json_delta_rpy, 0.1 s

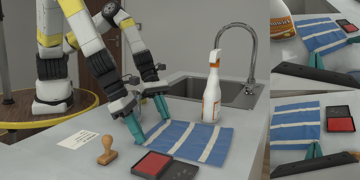R 355 -593 19, 41 -25 -88, -52 -86 0, 6. L 499 -429 19, 16 -66 -74, -97 -24 -1, 4. Camera 152 -1317 378, 24 94 -26, 97 -25 0

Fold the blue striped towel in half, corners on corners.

{"right": {"position": {"x": 0.5, "y": 0.8, "z": 0.5}, "rotation": {"roll": 0.1, "pitch": -0.1, "yaw": -0.1}, "grip": 0.07}, "left": {"position": {"x": -0.7, "y": -0.3, "z": 0.0}}}
